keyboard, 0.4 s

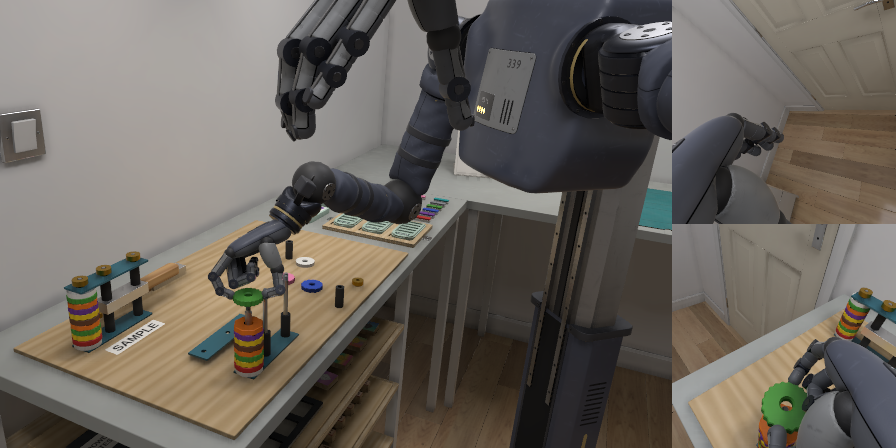R -120 433 800, 4 88 -47, -100 0 -9, 26, tips 17 19 106, 16 76 107, 6 45 63, -10 43 56, -22 42 51. L 33 61 379, 0 100 0, 96 0 29, 96, tips 15 12 123, 21 -106 124, 4 -106 125, -13 -107 122, -28 -104 102. Camera 1423, 1 35 94, 100 -4 0

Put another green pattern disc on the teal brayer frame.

R> f14 x15
